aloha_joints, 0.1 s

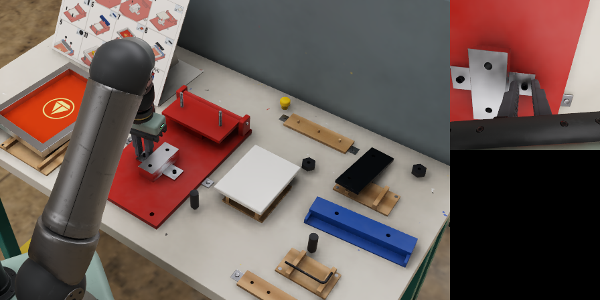R joints -30 34 32 109 -26 43 -147, 319 399 33, 0 0 -100, -68 73 0, 17. Torso joints 498. Base. Camera 77 -659 1121, 28 65 -71, 92 -39 0
[-0.523, 0.601, 0.557, 1.907, -0.446, 0.759, -2.562, 0.16, 0.498, 0.000, 0.000, 0.000]

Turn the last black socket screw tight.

[-0.524, 0.601, 0.557, 1.906, -0.446, 0.759, -2.563, 0.00, 0.498, 0.000, 0.000, 0.000]
